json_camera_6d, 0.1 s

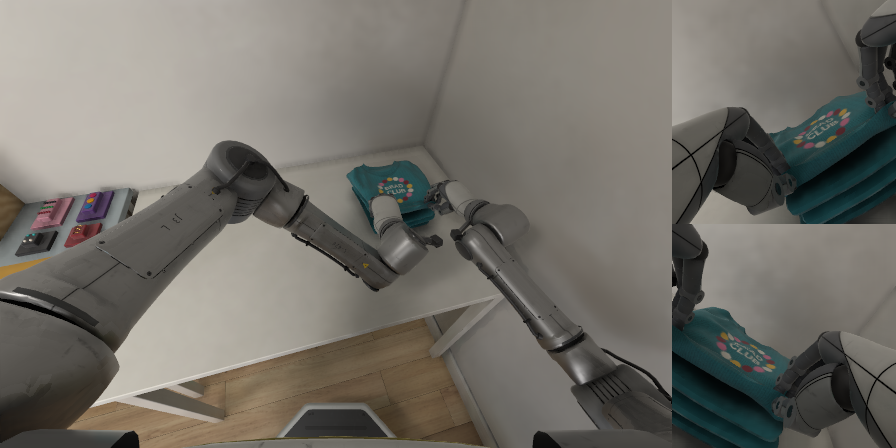R 279 -56 794, -19 20 96, -25 -96 15, 0, tips 19 50 131, 25 63 136, 8 64 136, -11 56 132. L 133 -23 767, 0 17 99, 18 97 -17, 0, tips 19 -49 131, 18 -66 135, 6 -64 134, -11 -59 131. Base. Head 0 50. Camera 661, 0 -64 -77
{"right": {"position": [0.279, -0.056, 0.794], "rotation": [-0.951, 0.210, -0.228, -0.247, -0.958, 0.149], "gripper": 0.000, "thumb": [0.019, 0.050, 0.131], "index": [0.025, 0.063, 0.136], "middle": [0.008, 0.064, 0.136], "ring": [-0.011, 0.056, 0.132]}, "left": {"position": [0.133, -0.023, 0.767], "rotation": [0.983, -0.179, 0.030, 0.182, 0.969, -0.167], "gripper": 0.000, "thumb": [0.019, -0.049, 0.131], "index": [0.018, -0.066, 0.135], "middle": [0.006, -0.064, 0.134], "ring": [-0.011, -0.059, 0.131]}, "base": [0.000, 0.000, 0.000], "head": [0.000, 0.873]}

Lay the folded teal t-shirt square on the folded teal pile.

{"right": {"position": [0.280, -0.051, 0.793], "rotation": [-0.951, 0.209, -0.227, -0.247, -0.957, 0.151], "gripper": 0.000, "thumb": [0.023, 0.081, 0.112], "index": [0.021, 0.039, 0.124], "middle": [0.006, 0.050, 0.129], "ring": [-0.011, 0.056, 0.132]}, "left": {"position": [0.134, -0.018, 0.766], "rotation": [0.983, -0.179, 0.030, 0.181, 0.969, -0.167], "gripper": 0.000, "thumb": [0.022, -0.080, 0.112], "index": [0.022, -0.041, 0.124], "middle": [0.006, -0.052, 0.129], "ring": [-0.011, -0.059, 0.131]}, "base": [0.000, 0.000, -0.001], "head": [-0.002, 0.874]}
